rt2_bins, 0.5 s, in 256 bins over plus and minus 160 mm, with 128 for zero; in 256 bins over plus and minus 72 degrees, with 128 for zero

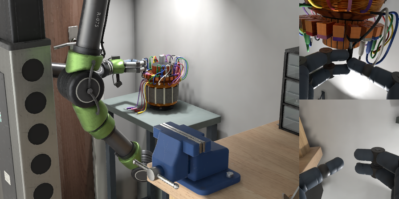R 390 -283 -1, 100 7 0, -7 100 1, 14, tips 0 -16 130, 12 15 131, -12 15 131. L 483 209 182, 93 -37 2, 37 93 -1, 0, tips 0 6 128, 12 -9 132, -12 -5 130. Base. Camera -619 -1354 672, 55 77 -32, 81 -59 -1

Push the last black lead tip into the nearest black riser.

0 128 128 128 128 128 128 226 128 128 128 128 128 128 128 128 128 128 128 125 128 128 128 255 128 128 128 128 128 128 128 128 128 128 128 128
